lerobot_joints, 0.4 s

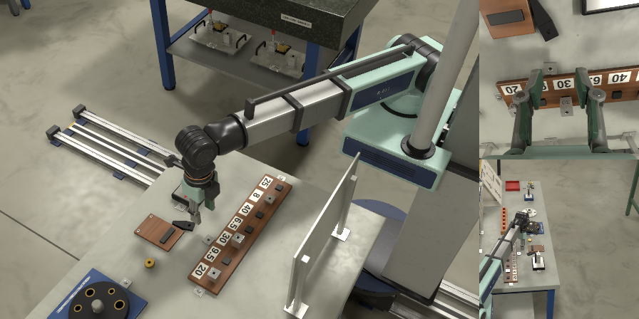R joints -67 96 119 119 0 -96 -109, 326 635 87, 0 0 -100, -8 -100 0, 40. Torso joints 607. Base. Camera -134 1178 1057, 36 -56 -74, -84 -54 -1
{"j1.pos": -66.6, "j2.pos": 96.4, "j3.pos": 118.7, "j4.pos": 118.7, "j5.pos": -0.1, "j6.pos": -96.4, "j7.pos": -108.9, "grip.pos": 42, "t1.pos": 606.8, "forward.pos": 0.0, "left.pos": 0.0, "turn_left.pos": 0.0}

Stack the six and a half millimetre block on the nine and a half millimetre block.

{"j1.pos": -68.7, "j2.pos": 91.6, "j3.pos": 121.4, "j4.pos": 121.4, "j5.pos": 0.2, "j6.pos": -91.6, "j7.pos": -105.8, "grip.pos": 42, "t1.pos": 606.8, "forward.pos": -0.1, "left.pos": 0.0, "turn_left.pos": 0.0}
